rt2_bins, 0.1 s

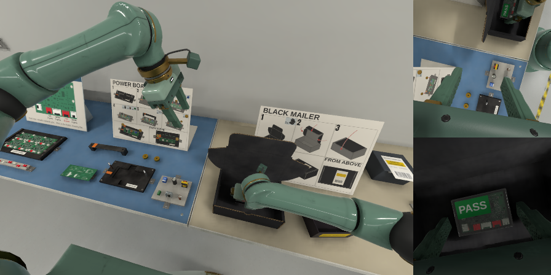R 410 -72 35, 36 -1 -93, 0 -100 1, 100. L 448 169 355, 15 -25 -96, -99 1 -15, 60. Base. Camera 114 18 632, 68 16 -72, 23 -97 0

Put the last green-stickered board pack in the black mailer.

0 125 128 142 128 128 128 23 128 128 128 128 128 128 116 128 128 128
